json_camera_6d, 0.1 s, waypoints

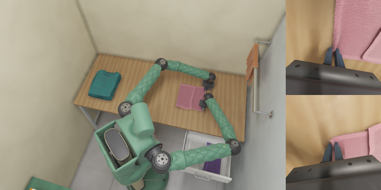R 587 131 2066, 1 51 86, -97 -21 14, 10. L 647 -61 2180, 1 52 85, -97 -21 15, 10. Base. Camera 2698, -10 -53 -84
{"right": {"position": [0.587, 0.131, 2.066], "rotation": [-0.256, 0.831, -0.495, -0.967, -0.212, 0.144], "gripper": 0.010}, "left": {"position": [0.647, -0.061, 2.180], "rotation": [-0.258, 0.828, -0.498, -0.966, -0.214, 0.145], "gripper": 0.010}, "base": [0.000, 0.000, 0.000]}

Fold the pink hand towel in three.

{"right": {"position": [0.584, 0.131, 2.068], "rotation": [-0.256, 0.829, -0.497, -0.967, -0.214, 0.141], "gripper": 0.005}, "left": {"position": [0.644, -0.060, 2.182], "rotation": [-0.258, 0.830, -0.495, -0.966, -0.213, 0.146], "gripper": 0.005}, "base": [0.000, 0.000, 0.000]}
